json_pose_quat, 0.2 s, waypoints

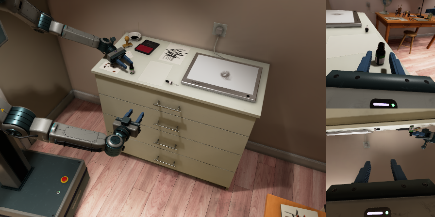R 701 83 968, 17 98 -8, -98 17 -3, 46. L 532 510 907, 85 -48 -22, -50 -87 0, 40. Camera 968 -726 1865, -12 69 -71, 98 19 2
{"right": {"position": [0.701, 0.083, 0.968], "rotation": [0.525, -0.481, 0.557, 0.427], "gripper": 0.046}, "left": {"position": [0.532, 0.510, 0.907], "rotation": [0.160, 0.755, -0.201, 0.603], "gripper": 0.040}}

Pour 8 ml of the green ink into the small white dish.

{"right": {"rotation": [0.526, -0.481, 0.556, 0.427]}, "left": {"position": [0.509, 0.523, 0.940], "rotation": [0.160, 0.755, -0.201, 0.604]}}
